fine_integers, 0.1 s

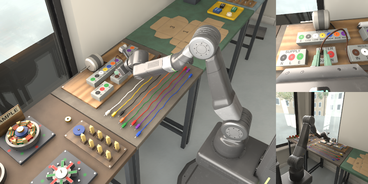R 719 48 904, 71 0 -70, 0 -100 0, 11. Base. Camera -49 845 1839, 44 -55 -71, -80 -60 -3
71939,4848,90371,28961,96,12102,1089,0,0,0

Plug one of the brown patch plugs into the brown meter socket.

71941,4876,89279,28956,111,12039,0,-1,1,-1
